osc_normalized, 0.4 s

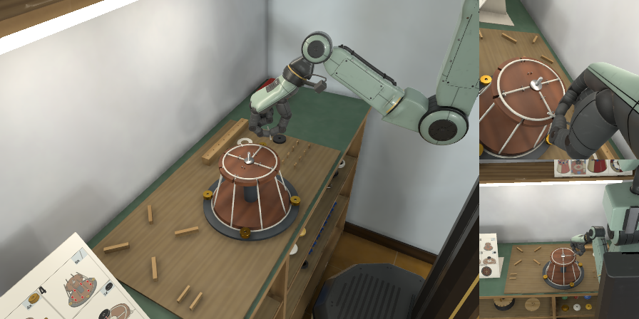R 468 129 206, -3 3 -100, 82 57 -1, 0, tips 22 47 128, 25 62 131, 8 54 76, -14 52 67. Base. Camera 105 840 779, 42 -65 -63, -86 -51 -5

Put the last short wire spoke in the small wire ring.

[0.045, 0.389, 0.088, -0.061, -0.031, -0.418, 1.00, 0.000, 0.000, 0.000, 0.000, 0.000, 0.000, 0.000, 0.000, 0.000, 0.000, 0.000, 0.000, 0.000, 0.000, 0.000]
